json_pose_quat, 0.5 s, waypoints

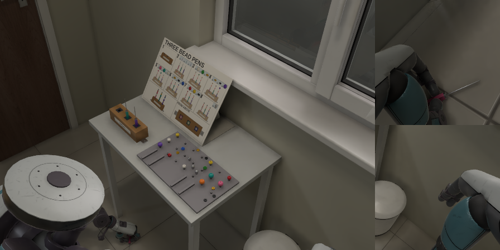R 594 -583 795, 0 0 -100, 100 0 0, 119, tips 21 -14 152, 30 130 154, 6 130 155. L 637 295 0, 5 -5 -100, -75 66 -7, 0, tips 24 -43 132, 27 -68 135, 9 -54 81. Base. Camera -16 -640 1823, 57 47 -67, 64 -77 0
{"right": {"position": [0.594, -0.583, 0.795], "rotation": [0.001, -0.707, -0.707, 0.001], "gripper": 0.119, "thumb": [0.021, -0.014, 0.152], "index": [0.030, 0.130, 0.154], "middle": [0.006, 0.130, 0.155]}, "left": {"position": [0.637, 0.295, 0.000], "rotation": [0.010, -0.409, 0.912, -0.033], "gripper": 0.000, "thumb": [0.024, -0.043, 0.132], "index": [0.027, -0.068, 0.135], "middle": [0.009, -0.054, 0.081]}, "base": [0.000, 0.000, 0.000]}

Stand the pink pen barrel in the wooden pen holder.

{"right": {"position": [0.594, -0.582, 0.796]}, "left": {"position": [0.637, 0.295, 0.009], "thumb": [0.024, -0.047, 0.132], "index": [0.028, -0.064, 0.134], "middle": [0.009, -0.056, 0.080]}}
